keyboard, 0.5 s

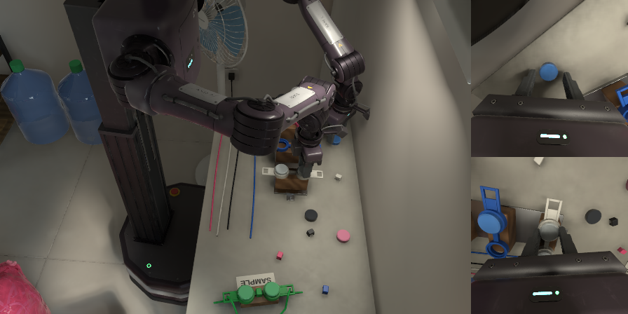R 195 969 792, 1 100 0, 18 -1 -98, 35. L 325 1025 978, 0 100 0, -70 0 -71, 50. Base. Camera 1057, 0 76 65, 100 1 0

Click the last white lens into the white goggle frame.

R> d1 f4 x34
